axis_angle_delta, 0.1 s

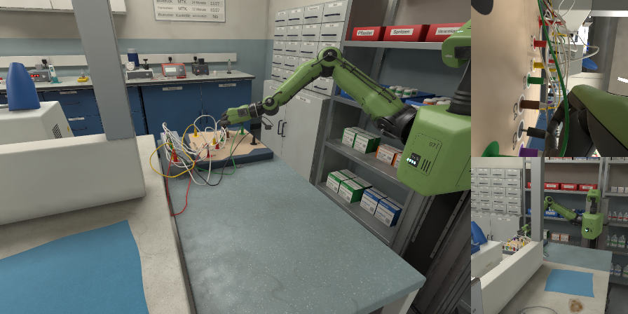R 642 -490 71, 49 -70 -52, 86 47 18, 0, tips 15 37 107, 19 52 108, 7 46 62, -10 43 56. Base. Camera 813 493 411, -20 -87 -45, -97 22 1

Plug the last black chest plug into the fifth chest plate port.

position: -0.2 0.4 -0.2; rotation: 0.41 0.07 0.91 0.4; thumb: 0.5 1.5 -0.9; index: 0.3 -1.4 -0.9; ring: 0.0 0.0 0.0
base: 0.0 0.0 0.0
